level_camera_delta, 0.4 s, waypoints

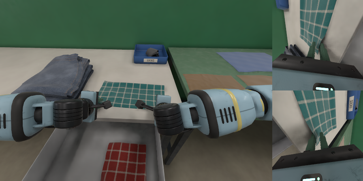R 104 391 328, 9 65 75, 9 -76 65, 16. L -169 387 347, 9 64 76, -9 77 -64, 16. Base. Head 0 42. Camera 1233, 0 67 74, 100 0 0

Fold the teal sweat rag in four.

R497498474500500500501 L496498475 B500500500 E499500
